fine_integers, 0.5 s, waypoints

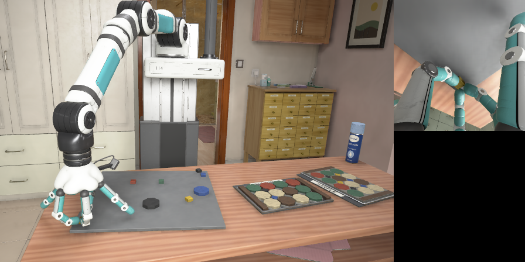R 699 -235 16, 0 0 -100, 99 -17 0, 15, tips 0 -15 133, 109 -35 133, 9 12 133, -9 13 134, -113 -37 129. Base. Camera 1347 -52 412, -96 13 -26, 13 99 4
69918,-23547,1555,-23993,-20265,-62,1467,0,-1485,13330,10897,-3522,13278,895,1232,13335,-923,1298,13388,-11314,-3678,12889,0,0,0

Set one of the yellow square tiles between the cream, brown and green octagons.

69603,-21999,3759,-24105,-20089,-40,1095,0,-1353,13141,10748,-3483,13419,808,1113,13153,-817,1159,13179,-10760,-3523,13440,-4,-5,0
